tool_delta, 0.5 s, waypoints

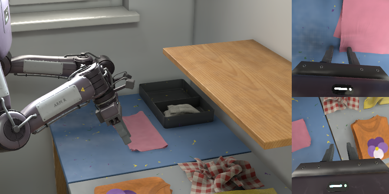R -50 715 1263, 46 88 -11, 6 -15 -99, 36. L -124 832 1611, 9 100 1, 39 -3 -92, 39. Base. Camera 845, 0 42 91, 100 -1 0

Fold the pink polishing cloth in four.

R500500501500500500500 L500514505500500500462 B500500500
